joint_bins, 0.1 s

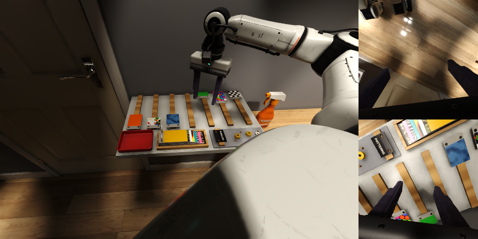R joints 100 77 -93 102 -86 97 -85, 416 -430 106, 0 1 -100, 94 34 0, 68. L joints 136 49 -112 104 121 -98 51, 405 245 255, 0 0 -100, 0 100 0, 128. Torso joints 358. Base. Head -40 46. Camera 131 -52 458, 53 -45 -72, -65 -76 0

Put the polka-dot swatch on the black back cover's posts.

126 132 128 116 125 126 91 136 128 128 128 127 128 128 128 255 127 128 128 128 128 128
